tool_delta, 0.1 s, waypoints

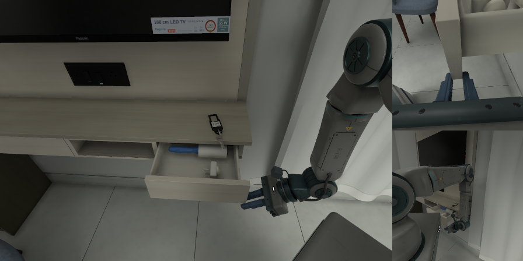R 136 613 337, -81 58 8, 9 0 100, 17. Camera 1229, -2 66 75, 100 4 0

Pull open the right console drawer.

R501496501500500501484
